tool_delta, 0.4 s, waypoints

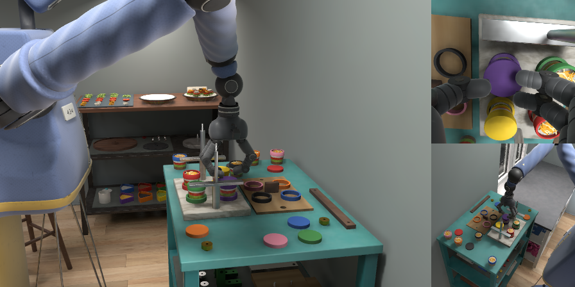R 37 434 1194, 0 100 1, -98 0 -20, 28, tips 0 -26 158, 15 24 160, -15 24 160. Base. Camera 530, 0 27 96, 100 0 0

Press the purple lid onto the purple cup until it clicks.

R500500506500500500499t500501500i500500500m500500500 B500500500
